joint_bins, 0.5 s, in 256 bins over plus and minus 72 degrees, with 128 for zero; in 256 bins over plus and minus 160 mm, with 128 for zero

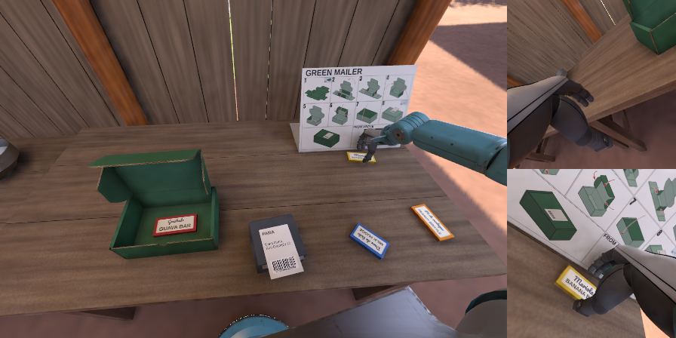R joints 60 67 -69 69 60 -39 36, 555 -559 813, 0 0 -100, 92 -38 0, 60, tips 15 11 124, 21 84 125, 4 87 125. L joints 51 126 -101 139 -35 -21 123, 252 467 881, 14 2 -99, -98 -14 -14, 73, tips 15 -3 125, 21 -91 125, 4 -91 125. Torso joints 282. Base. Head -15 49. Camera 153 -20 1334, 63 -17 -76, -26 -97 0

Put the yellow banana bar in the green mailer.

126 124 128 122 129 132 126 164 128 125 128 128 129 128 128 127 128 128 128 128 128 128 128 128 195 128 128 128 128 128 128 128 128 128 128 128 128 128 128 128
